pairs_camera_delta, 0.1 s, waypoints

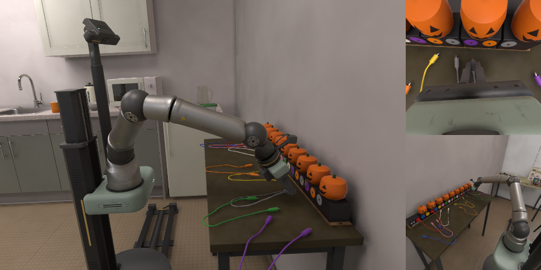R 275 171 774, 58 76 29, 15 25 -96, 10. Base. Camera 418, -5 -96 -26

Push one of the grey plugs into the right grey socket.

position x=-15 y=-22 z=-27 rotation rx=+0.0 ry=-0.2 rz=+0.1 grip=-10 | base forward=+0 left=+0 turn_left=+0.0
